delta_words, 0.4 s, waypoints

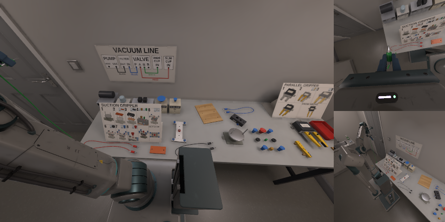R -539 167 371, -8 95 29, 98 13 -17, 14. Base. Head -87 48. Camera 788, 0 75 66, 100 0 0

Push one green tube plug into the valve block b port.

R right 23 up 35 near 7 tipaway 0 close 14 B500500500 E500500
